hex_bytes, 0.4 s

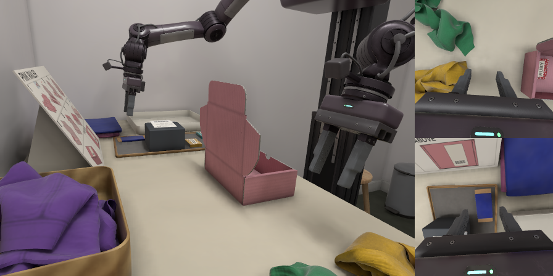R -281 174 953, -14 99 -7, -41 0 91, 62. L 207 163 401, -32 94 -13, -38 0 92, 50. Base. Camera 290, 1 27 96, 100 -4 0

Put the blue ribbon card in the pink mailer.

8A27D59DF7F88CA8096EC8008008008008008008B6800800800
